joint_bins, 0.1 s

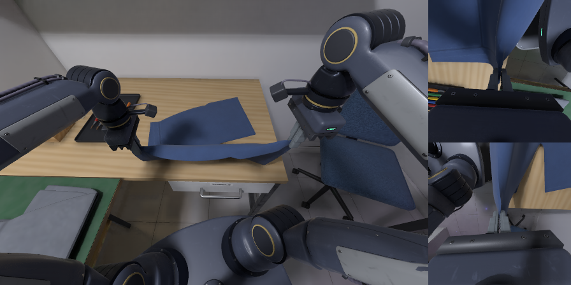R joints -5 -25 6 101 -18 106 -72, 218 -286 1029, 0 0 -100, 98 -20 0, 4. L joints -12 13 19 95 -21 83 -67, 389 122 936, 0 0 -100, -98 21 0, 6. Torso joints 330. Base. Head -17 52. Camera 43 -23 1337, 59 -18 -79, -30 -96 0

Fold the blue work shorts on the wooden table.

128 135 127 121 127 127 127 0 128 131 128 124 127 130 127 10 128 128 128 128 128 128
